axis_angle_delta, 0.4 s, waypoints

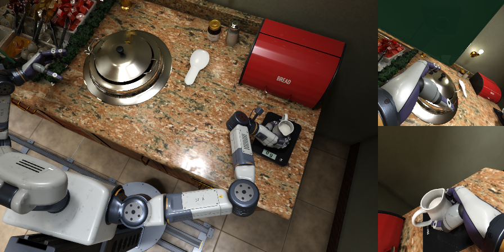R 514 -702 70, 56 -66 -49, -76 -65 0, 64, tips 15 9 125, 21 86 125, 3 90 125, -12 85 122, -28 84 109. L 537 238 263, 23 -92 -32, -97 -22 -8, 96, tips 15 12 123, 21 -106 124, 4 -106 125, -13 -107 122, -28 -104 102. Base. Camera 98 -419 1077, 33 11 -94, 22 -98 -4

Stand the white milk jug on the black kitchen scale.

right position: 0.0 0.1 -0.6; gripper: 4.9; thumb: 0.4 4.5 -1.2; index: -0.1 -2.6 -0.4; middle: 0.0 -1.5 -0.2; ring: 0.1 -0.7 -0.1; little: 0.0 0.0 0.0
left position: 0.0 0.1 0.0
base: 0.0 0.0 0.0
